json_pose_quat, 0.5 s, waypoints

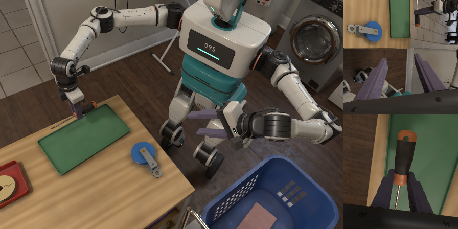R 586 -325 98, 0 0 -100, 23 97 0, 26. L 477 151 337, -1 -76 -65, -1 -65 76, 56. Base. Camera 945 313 999, -53 -29 -79, -58 81 9
{"right": {"position": [0.586, -0.325, 0.098], "rotation": [0.001, 0.113, 0.994, 0.002], "gripper": 0.026}, "left": {"position": [0.477, 0.151, 0.337], "rotation": [0.420, 0.907, -0.004, -0.003], "gripper": 0.056}, "base": [0.000, 0.000, 0.000]}

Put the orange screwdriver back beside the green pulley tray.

{"right": {"position": [0.585, -0.325, 0.033], "gripper": 0.000}}
